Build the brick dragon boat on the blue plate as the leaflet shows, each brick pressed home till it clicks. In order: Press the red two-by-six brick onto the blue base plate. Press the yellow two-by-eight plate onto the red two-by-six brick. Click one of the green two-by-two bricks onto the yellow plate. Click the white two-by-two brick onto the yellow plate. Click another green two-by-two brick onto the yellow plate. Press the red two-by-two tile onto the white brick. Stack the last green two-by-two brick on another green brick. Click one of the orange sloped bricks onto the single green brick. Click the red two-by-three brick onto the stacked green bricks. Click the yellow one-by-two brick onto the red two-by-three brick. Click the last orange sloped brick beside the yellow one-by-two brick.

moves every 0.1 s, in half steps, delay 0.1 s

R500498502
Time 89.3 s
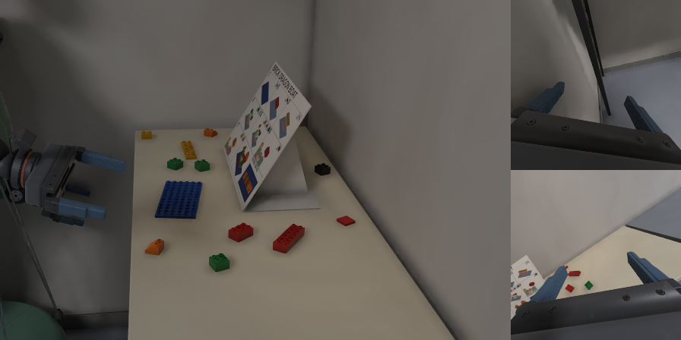C523 R444612487598520498492528404110e314700490 L369735705591537520502544410110e202680668

R500496502 L500496500
R502488502e500490500 L500490502e500490498
R502478502e498480502 L502480502e500480498
R500466502e498468502 L502470502e502468498
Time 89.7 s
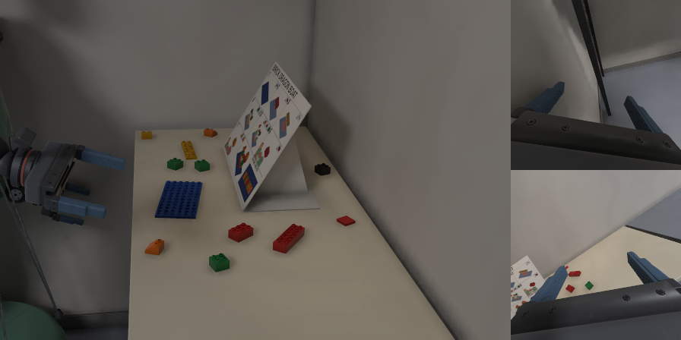C523 R444611487598520498492528404110e314699490 L369733705591537520502544410110e201679668

R500460502e498464502 L500462500e500462498
R502452502e502458498 L500454500e498456498
R502446502e505454493 L500446502e499454496
R500448502e503454494 L500450502e499454496
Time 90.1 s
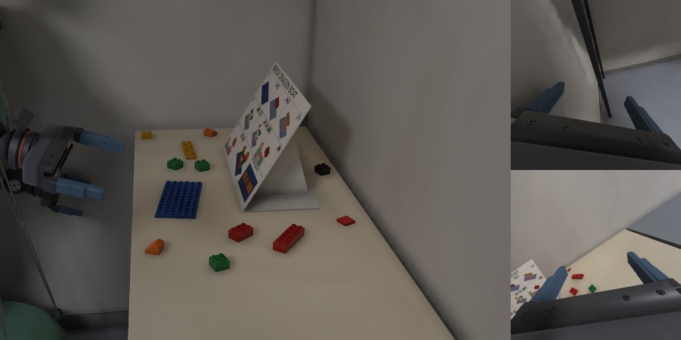C523 R444602487598520498492528404110e315691490 L369724705591537520502544410110e201671668

R500454502e500458500 L500456502e501458496
R499458504e500460502 L500460500e501460496
R501454504e500460500 L500458500e501458496
R502456502e498460502 L500460502e500458498
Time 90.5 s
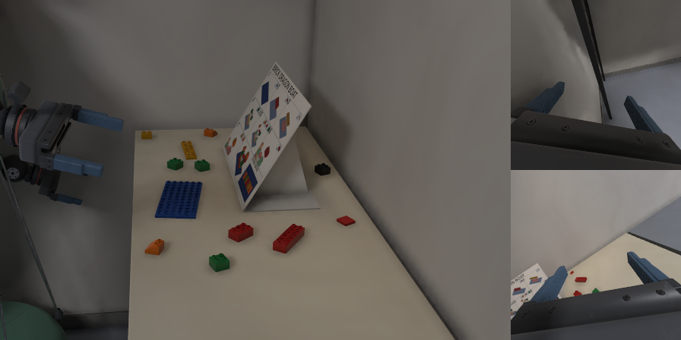C523 R444592487598520498492528404110e315682489 L369715705591537520502544410110e201662668

R500458502e498460502 L502458502e500460498
R500458502e498460502 L502458502e500458498
R500456502e500458500 L500456502e501458496
R502456502e500460502 L500458502e501458496
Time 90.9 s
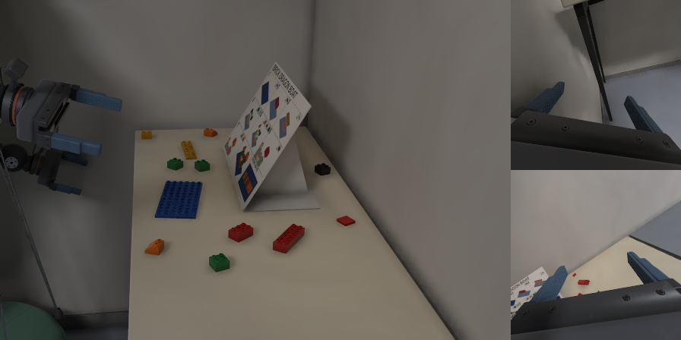C523 R444584487598521498492528404110e315673489 L369706705591537520502544410110e201653668

R502458502e497460504 L500460500e501458496
R502456502e498458502 L500458500e501458496
R500454502e500458500 L500456502e501458496
R499456504e498460502 L500460502e500460498
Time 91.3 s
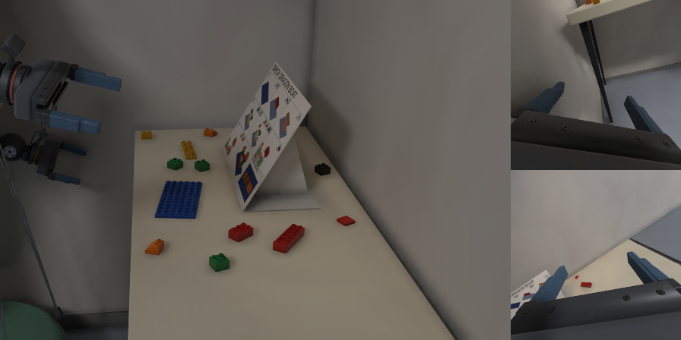C523 R444575487598520498492528404110e315664489 L369697705591537520502544410110e201644668

R499458504e497460504 L502460502e500460498
R502454502e500458502 L502456502e501458496
R502456502e498458502 L500456502e501456496
R500460502e495460503 L500460500e501458496
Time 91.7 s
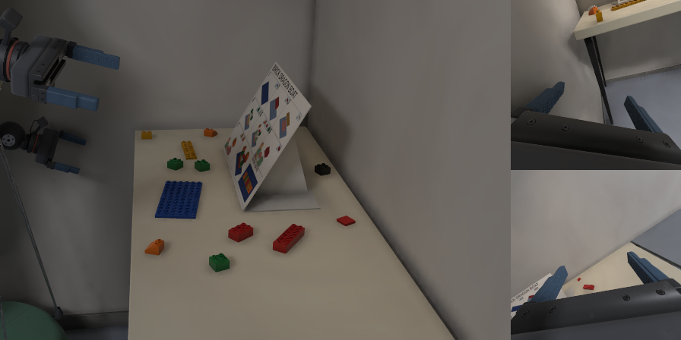C523 R444566487598520498492528404110e316655489 L369688705591537520502544410110e201635668

R500456502e498458502 L500458500e501458496
R500456502e500458502 L500458502e501458496
R501456504e498458502 L500460502e500458498
R501462504e493462507 L500466502e502460498
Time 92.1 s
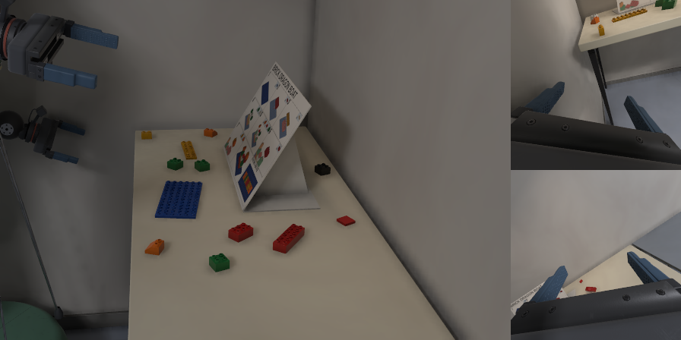C523 R444557487598520498492528404110e315646489 L369679705591537520502544410110e201627668

R502472502e491470509 L502474502e503466496
R500484502e493482507 L502484502e503480496
hold
hold
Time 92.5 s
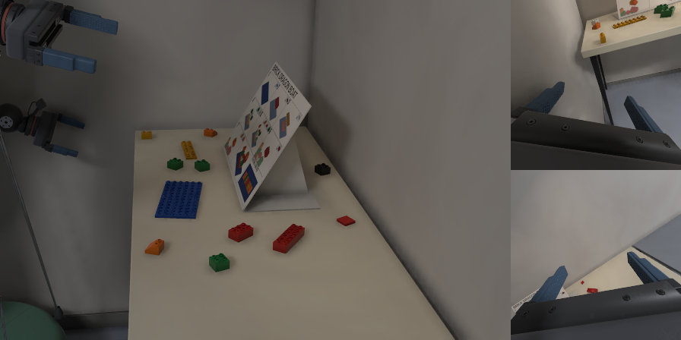C523 R444552487598520498492528404110e314640490 L369675705591537520502544410110e202620668

hold
B499497502
B496490506
B491480512
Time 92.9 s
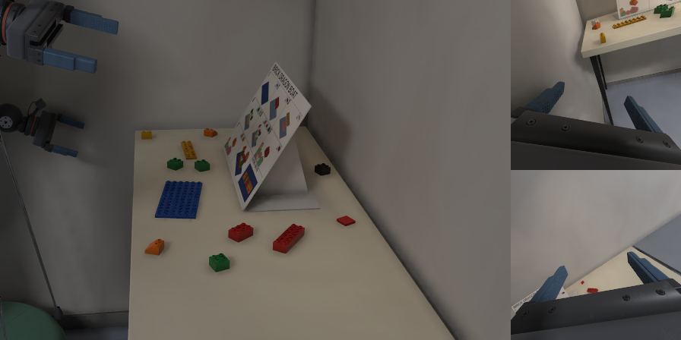C523 R444552487598520498492528404110e314640490 L369675705591537520503544410110e201620668

B488471517
B485464521
B482457525
B481453528
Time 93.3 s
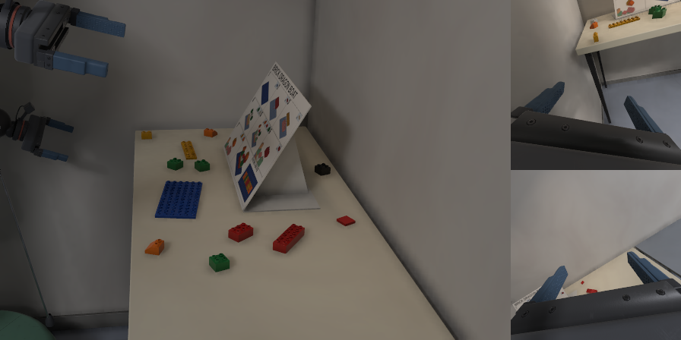C523 R450553480598521503497528404110e319640479 L362675694589537525507544410110e198620651

B479449530
B479448531
B480449530
B482454527
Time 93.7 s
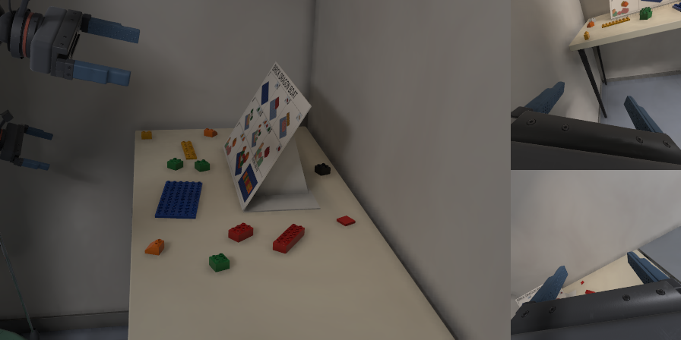C523 R459552471597520512506528404110e328640459 L352675676587537533515544411110e193620620

B483460524
B485466520
B489473515
B493482510
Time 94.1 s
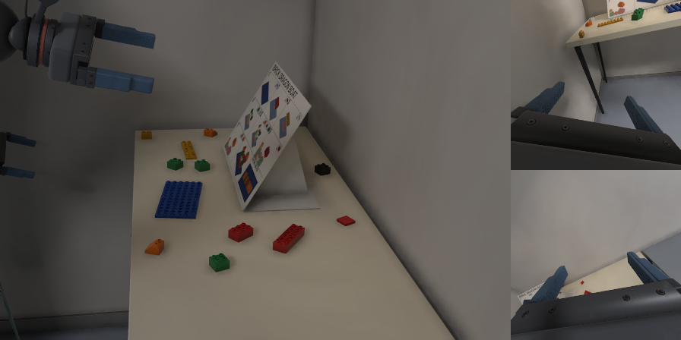C523 R465553465596520518512528405110e337640442 L346675663585537539521544413110e190620594

B497492505
hold
hold
hold
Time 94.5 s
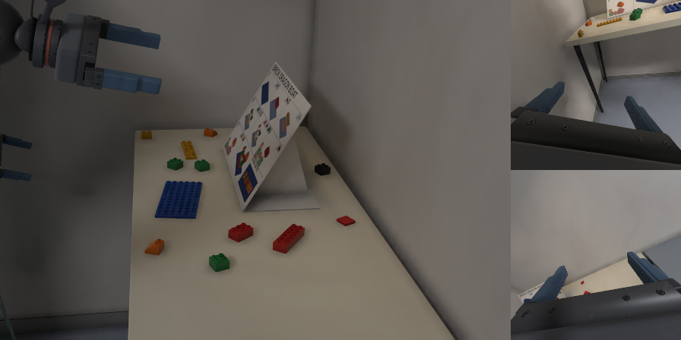C523 R468552464596520520513528405110e341640438 L345675659584537540523544413110e190620587

hold
hold
hold
hold
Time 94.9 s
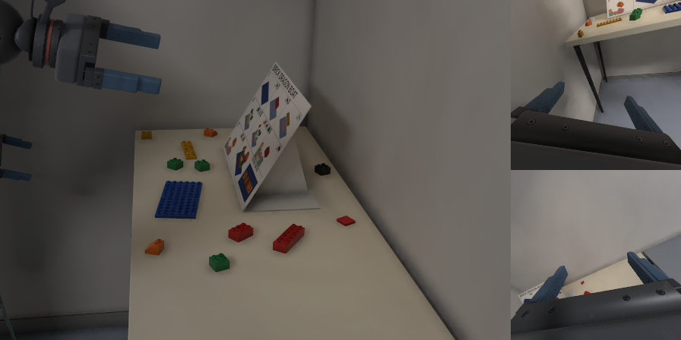C523 R468552463596520520513528405110e340640438 L345675659584537540522544413110e190620586

hold
E500501
E495517
E485544
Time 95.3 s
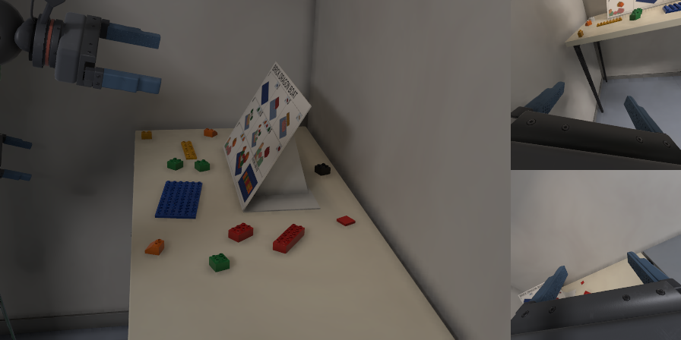C523 R468552464596520520513528405110e340640438 L345675660584537540522544413110e190620586

E475574
E470589
E473583
E482556
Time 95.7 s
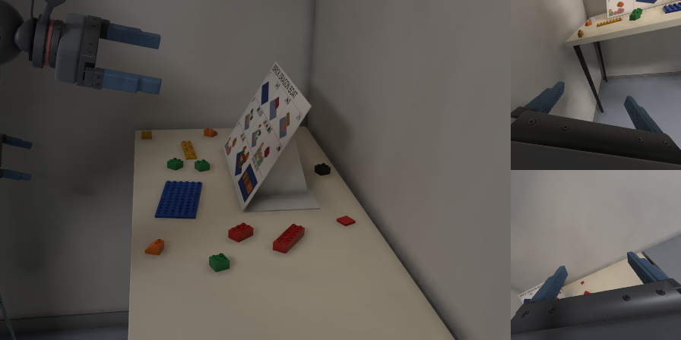C523 R468552464596520520513528405110e340640438 L345675659584537540522544413110e190620586

hold
hold
hold
hold
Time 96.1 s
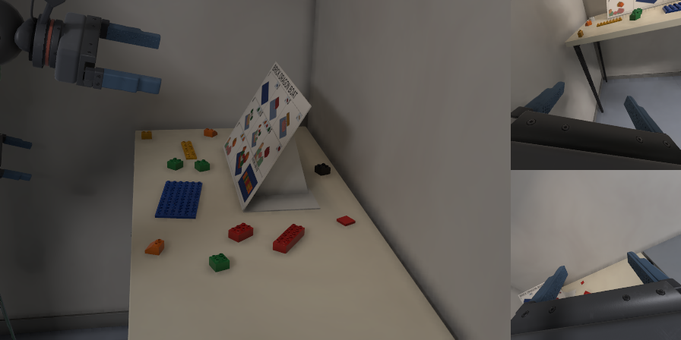C523 R468552464596520520513528405110e340640438 L345675659584537540522544413110e190620586

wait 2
R510518519497494503460
R520540537496490509460
R529556552493484513460
R535564561490482516465
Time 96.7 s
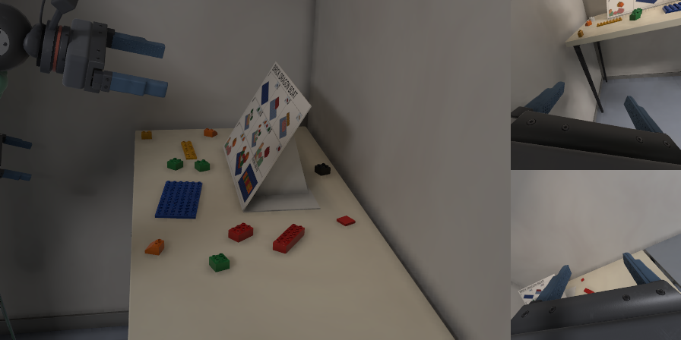C523 R470557467594524523516527405085e340640438 L345675659584537540522544413110e190620586

R538574566488478518500
R538578568488478516500e510476474
R539578571488476516500
R538574568488478516500
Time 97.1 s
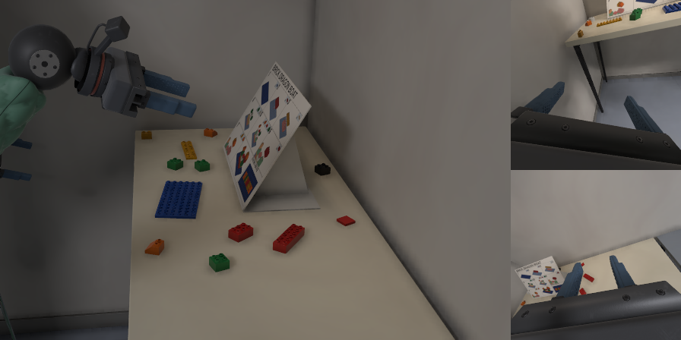C523 R478572480587536534527522406050e342636433 L345675659584537540522544413110e190620586

R536576568486478515500
R536576568486476515500
R538576568484476515500
R538576566484476515500
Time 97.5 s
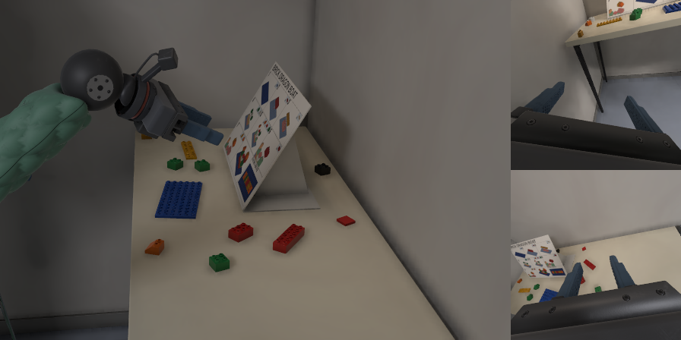C523 R486589494575549543540517410050e349631428 L345675660584537540522544413110e190620586

R536576566485476513500
R534574565485476513500
R536574568485476513500
R535572563483476511500
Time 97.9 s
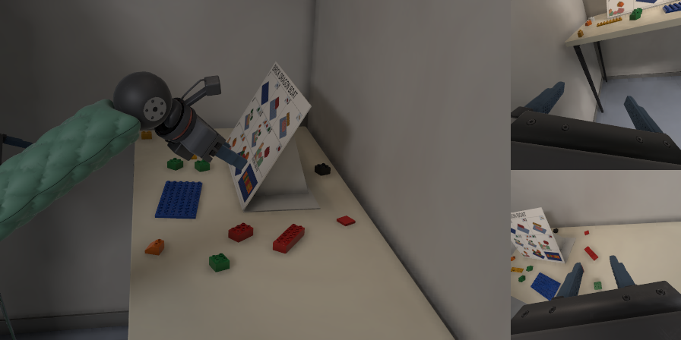C523 R494606508562562549554512417050e362624424 L345675660584537540522544413110e190620586

R535574563483476511500
R535574563483476511500
R535574563481474510500
R535572563482474508500
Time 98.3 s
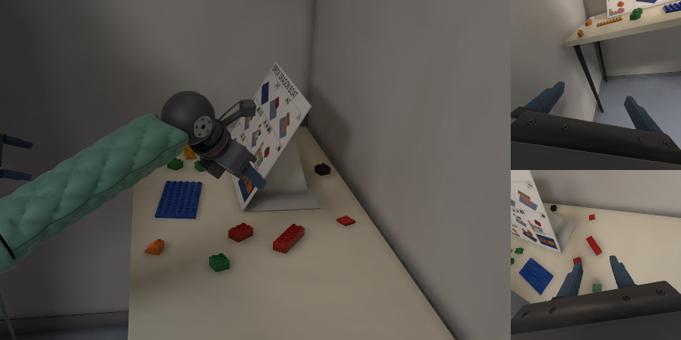C523 R502623522547572551567507426050e378618424 L345675660584537540522544413110e190620586

R535572561482476508500
R535574561482474508500e572510553
R534568559484476507500e566516560
R530564556485476505500e560516561
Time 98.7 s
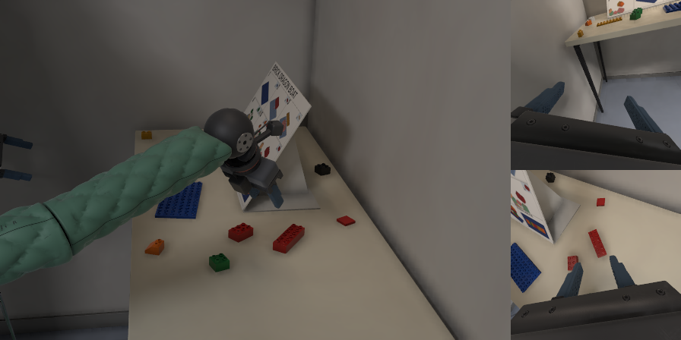C523 R509638533535581548578503438050e395617432 L345675660584537540522544413110e190620586

R525552545485480503500e550512550
R519538535489486504500e538510541
R510520519493492503500
hold
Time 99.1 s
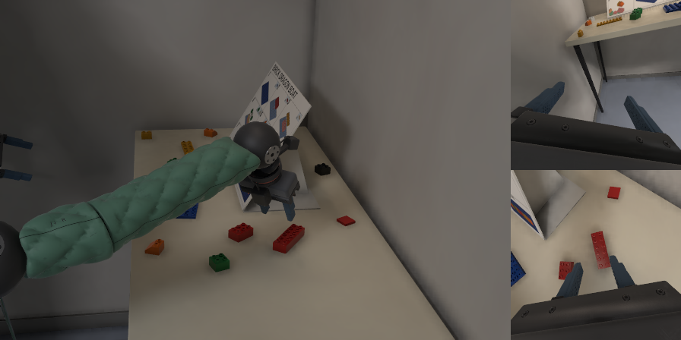C523 R516651544524587543587500451050e406620443 L345675660584537540522544413110e190619586

hold
hold
R498496502
hold
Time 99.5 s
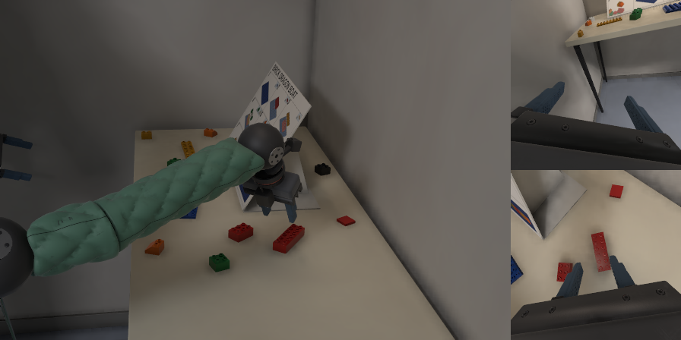C523 R517653546522588542588500453050e407620445 L345675660584537540522544413110e190619586

R498494502
R496492501
hold
R498496502
hold
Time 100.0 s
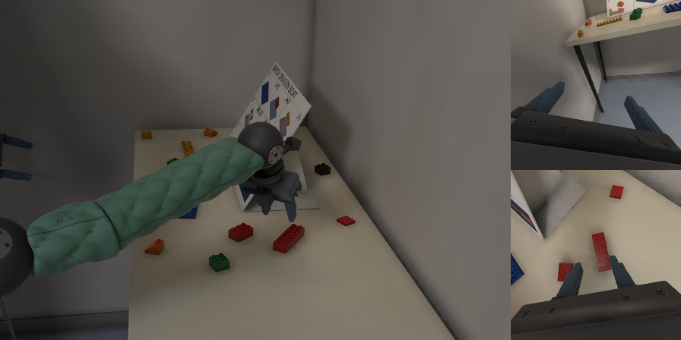C523 R517653546522588542588500453050e407619444 L345675660584537540522544413110e190619586

hold
R509516506
R520536511500502498500
R525552518
R520554521
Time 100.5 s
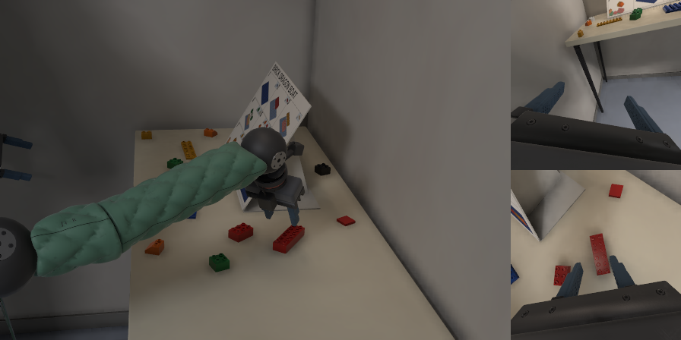C523 R519657547523588543588500453050e408621447 L345675660584537540522544413110e190619586

R514546522
R510532519e502520529
R504518511
hold
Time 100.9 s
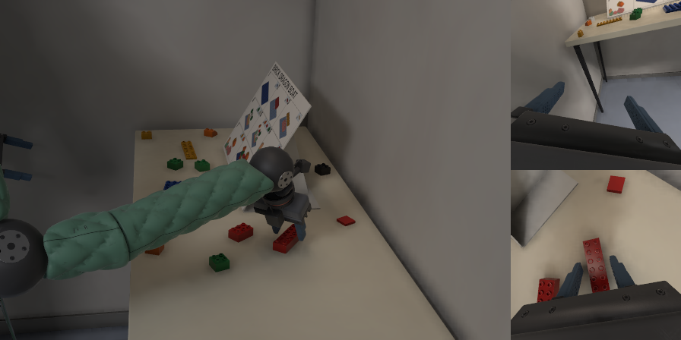C523 R523667551523588542588500453050e409625453 L345675660584537540522544413110e190619586

hold
R498496500500500500460
R498498502500500500460
R498496502500500500460
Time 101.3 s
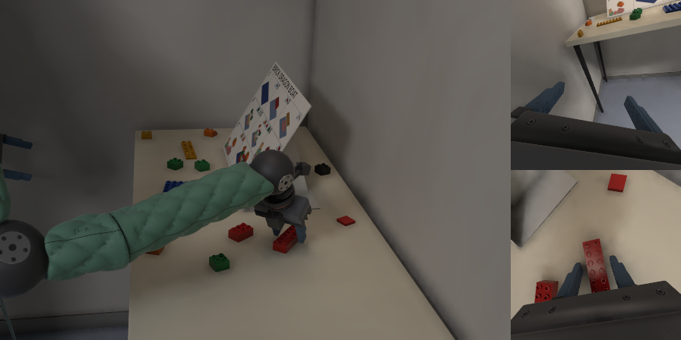C523 R523669551523588542588500453050e409626454 L345675660584537540522544413110e190619586

R498496502500500500469
hold
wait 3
R496470501
R491444504
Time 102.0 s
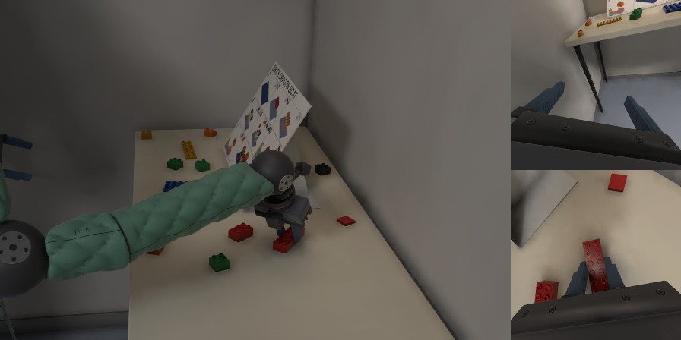C523 R523668552523588543588500453031e409626454 L345675660584537540522544413110e190619586

R472430514500492500500
R451432528500484500500
R429442539500482500500e495494487
R415458548500482500500e488502491
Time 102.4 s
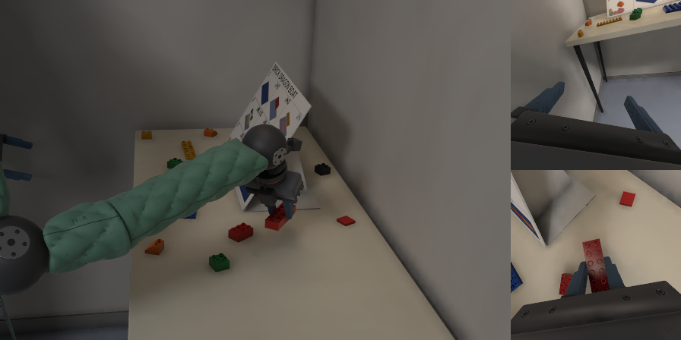C523 R517655555520588544591499459031e411622451 L345675660584537540522544413110e190619586

R407474557500480500500e487508495
R410480560500480500500e490508500
R412488564502482500500e492514508
R417496565502482500500e492518517
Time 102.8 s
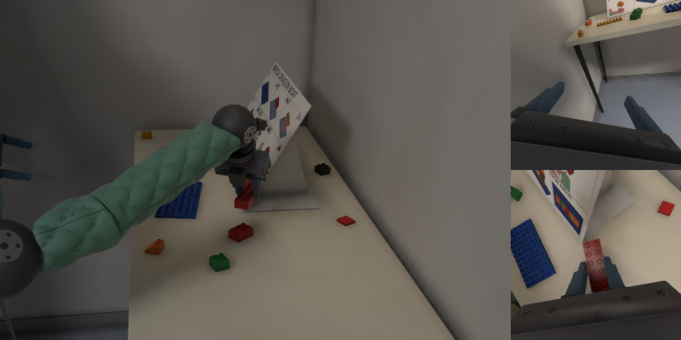C523 R498650567514588546596499472031e408623449 L345675660584537540522544413110e190619586

R418504570500482500500e495522523
R420508572500484500500e496524528
R420510570500484502500e495526530
R419510566500484502500e493524531
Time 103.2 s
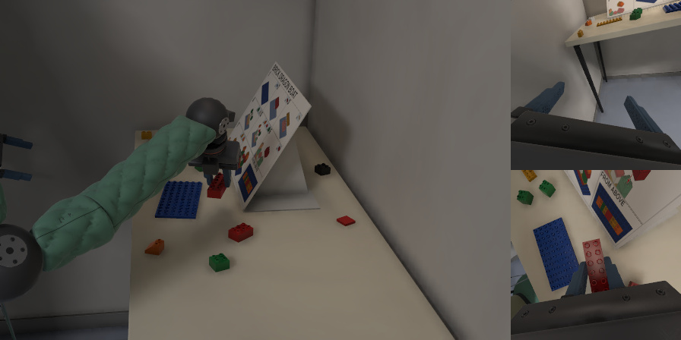C523 R483651580509587548598499482031e407628454 L345675660584537540522544413110e190620586

R415510567500484500500e491526531
R416512563500484500500e489526528
R426520553500486500500e488526526
R444528540500490500500
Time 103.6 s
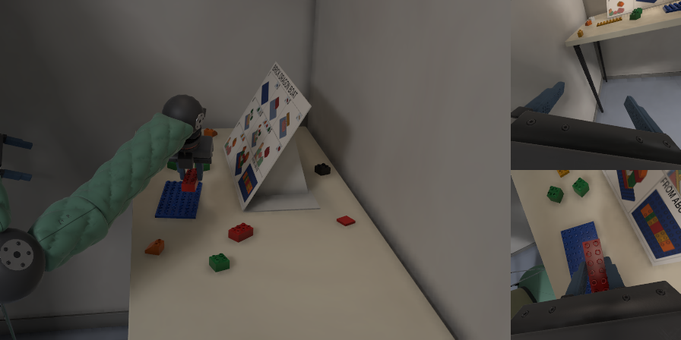C523 R464655595503588548600500495031e405633460 L345675660584537540522544413110e190619586

R463534526502494500500
R481534512502496500500
R493520503500498500500
R498506500
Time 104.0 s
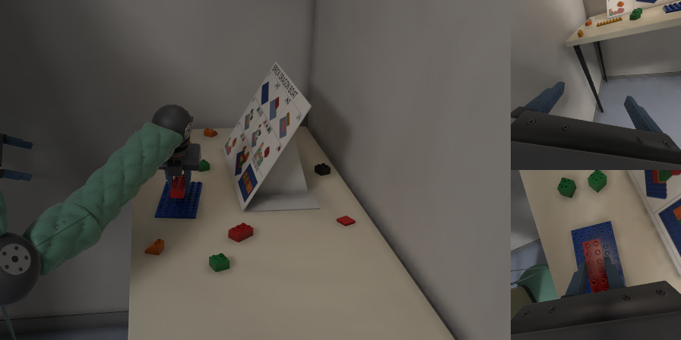C523 R457662600500587549600500500031e402637463 L345675660584537540522544413110e190619586

hold
hold
hold
R500506500
R500516500
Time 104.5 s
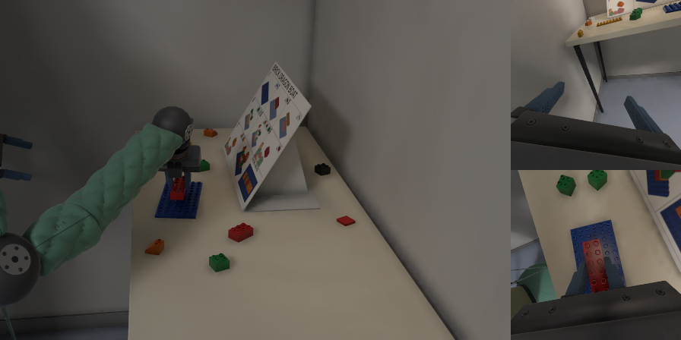C523 R457663600500587549600500500031e402637463 L345675660584537540522544413110e190620586

R498516500
R498510502
R498506502
R498506502
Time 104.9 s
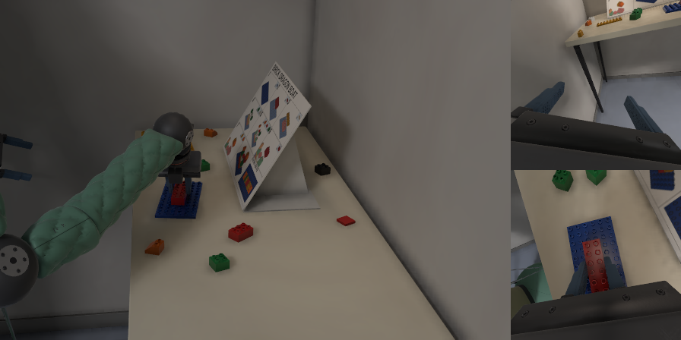C523 R458666600500587549600500500031e401637463 L345675660584537540522544413110e190620586

R498508500
R498512500
hold
hold
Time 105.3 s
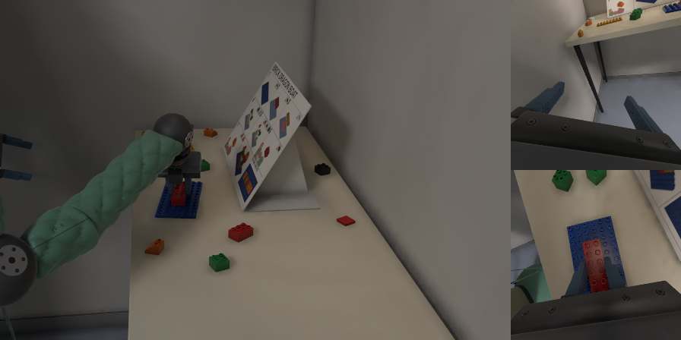C523 R458666600500587549600500500031e401637463 L345675660584537540522544413110e190620586

R498504500498500500512
R498498500
R498496500
R496492501
R496482501
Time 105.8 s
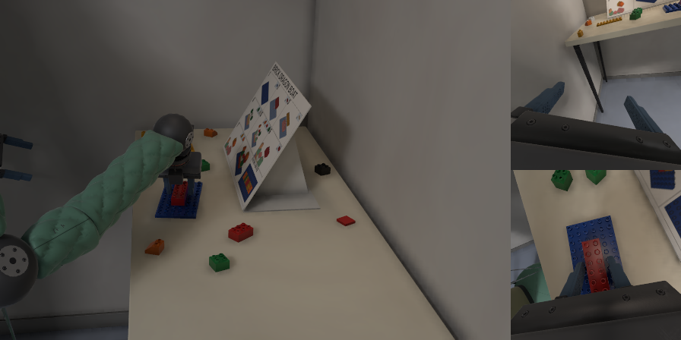C523 R458666600500587549600500500043e401638463 L346675660584537540522544413110e190620586

R496474501
R497472503
R499476506
hold
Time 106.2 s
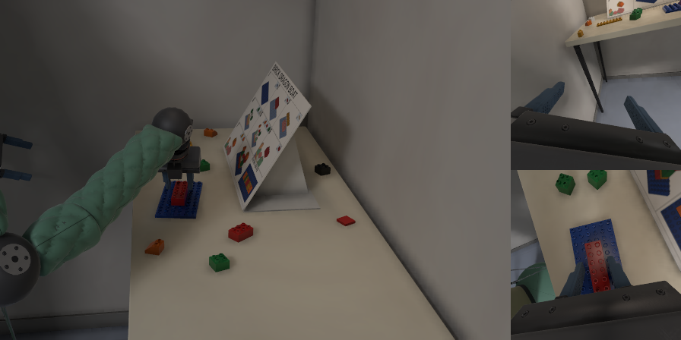C523 R457663600501587548600500500043e402637463 L345675660584537540522544413110e190619586

R499494504
hold
R498496502500500500460
R496498499500500500460
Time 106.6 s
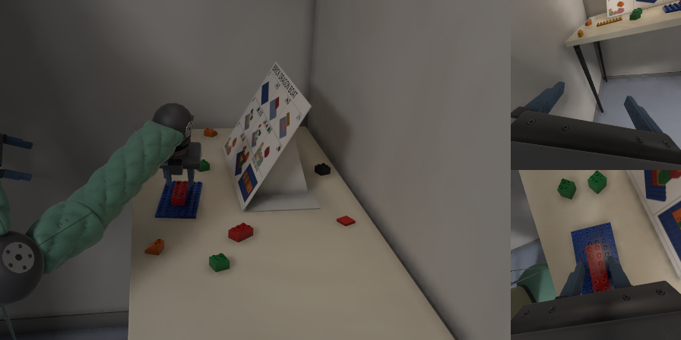C523 R458661601501588548600500500043e403637464 L345675660584537540522544413110e190620586

R498498500500500500460
R498498500500500500472e495506503
Re495506505
hold
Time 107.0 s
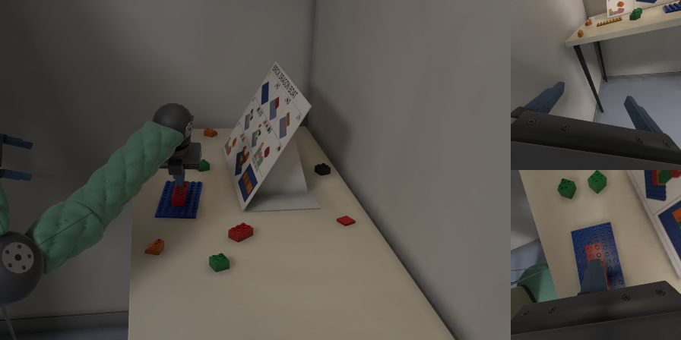C523 R458661600500587548600500500000e402637464 L345675660584537540522544413110e190620586

R500500502
R498506502
R498512502
R498514502
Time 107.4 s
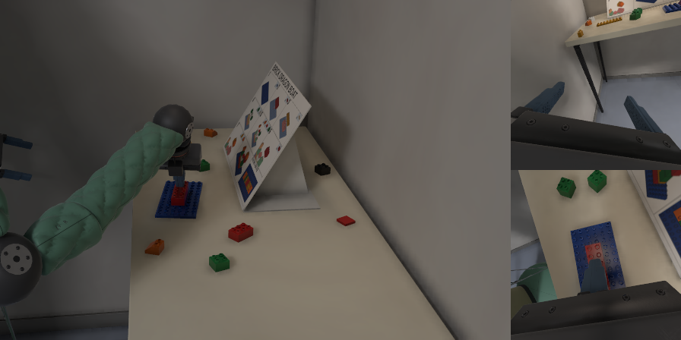C523 R458662600500587548600500500000e402637464 L345675660584537540522544413110e190620586

R498512502
R498518502
R498524502
R498528502
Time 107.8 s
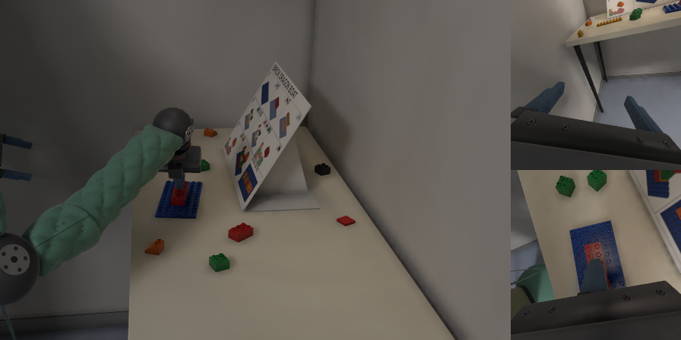C523 R458663601501587549600499500000e401638464 L345675660584537540522544413110e190620586

R498530500
hold
hold
R498516502
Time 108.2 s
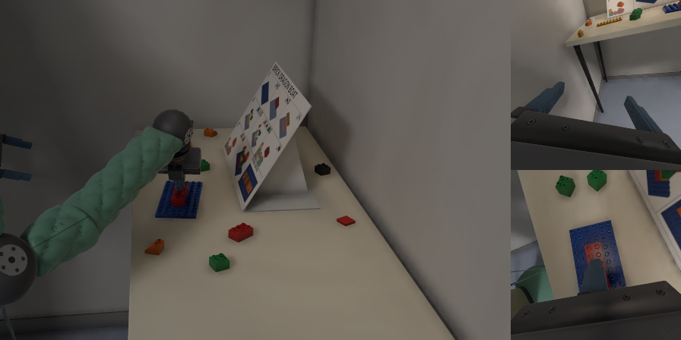C523 R458664601501586550600499500000e401638464 L345675659584537540522544413110e191620586

R498506502
R498494502
R497482503498500500540
R496466518498498500540
